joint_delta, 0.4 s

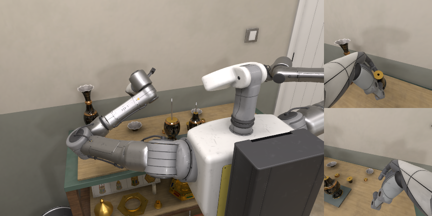R joints 68 108 -62 135 94 -37 61, 531 -324 1035, 1 50 -87, 100 0 1, 25, tips 15 22 122, 17 80 124, 7 47 80, -11 43 71. L joints 56 53 -35 130 41 -101 115, 652 183 1043, 36 -45 -82, -79 -62 -1, 18, tips 16 -26 122, 17 -73 124, 7 -48 68, -11 -47 60. Torso joints 604. Base. Camera -466 381 1593, 85 -23 -48, -27 -96 -3

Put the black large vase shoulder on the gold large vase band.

R499500500500498501501501t500499500m500500499r500500500 L539506560539643540417485t500492498i501508497m500500500r500501500
